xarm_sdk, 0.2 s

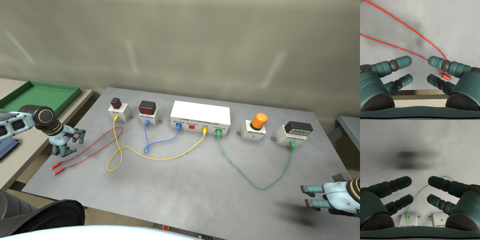R 283 -387 142, 0 0 -100, 0 100 0, 24, tips 19 -20 109, 19 20 109, -19 20 109, -19 -20 109. L 333 544 68, 0 -2 -100, -100 4 0, 24, tips 19 20 109, 19 -20 109, -19 -20 109, -19 20 109. Base. Head 12 50. Camera 126 16 637, 62 13 -77, 20 -98 0
right.set_servo_cartesian([283.2, -387.0, 141.7, -179.9, 0.1, -179.8])
right.set_gripper_position(179)
right.move_thumb(18.6, -19.9, 108.8)
right.move_index(18.6, 19.8, 108.7)
right.move_middle(-18.6, 20.0, 108.9)
right.move_ring(-18.6, -19.8, 109.0)
left.set_servo_cartesian([332.8, 543.5, 68.3, -179.8, -1.2, -92.0])
left.set_gripper_position(180)
left.move_thumb(18.5, 19.6, 109.3)
left.move_index(18.6, -20.2, 109.3)
left.move_middle(-18.6, -20.2, 109.5)
left.move_ring(-18.6, 20.3, 109.4)
base.move(0.0, 0.0, 0.0)
head.move(11.6, 50.4)

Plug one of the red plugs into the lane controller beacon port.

right.set_servo_cartesian([283.7, -387.1, 141.6, -179.9, 0.1, -179.8])
right.set_gripper_position(178)
right.move_thumb(18.6, -19.3, 108.3)
right.move_index(18.6, 19.9, 108.6)
right.move_middle(-18.6, 19.4, 108.8)
right.move_ring(-18.6, -19.8, 108.9)
left.set_servo_cartesian([282.1, 567.0, 53.7, -179.9, -1.7, -62.5])
left.set_gripper_position(181)
left.move_thumb(18.5, 19.6, 109.4)
left.move_index(18.6, -20.4, 109.1)
left.move_middle(-18.6, -20.1, 109.6)
left.move_ring(-18.6, 20.5, 109.8)
head.move(11.5, 50.4)
